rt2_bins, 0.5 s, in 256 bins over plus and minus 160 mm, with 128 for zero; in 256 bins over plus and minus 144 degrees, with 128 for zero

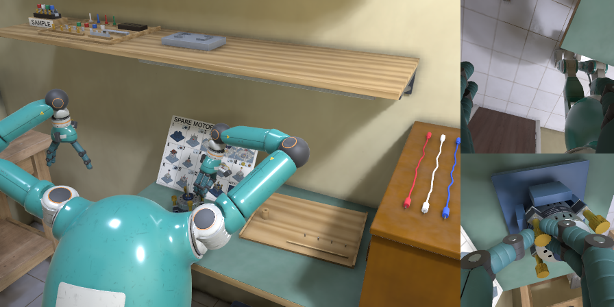R 412 -115 981, -12 26 -96, -92 32 21, 6, tips 0 -10 145, 12 10 146, -12 15 148. L 320 341 1095, 0 0 -100, 0 -100 0, 126, tips 0 75 145, 12 -74 147, -12 -74 147. Camera -834 -500 1815, 86 20 -46, 22 -98 0

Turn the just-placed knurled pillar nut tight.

0 128 127 128 122 135 97 255 128 127 129 128 128 128 128 127 127 128 128 128 128 128 128 0 128 128 128 128 128 128 128 128 128
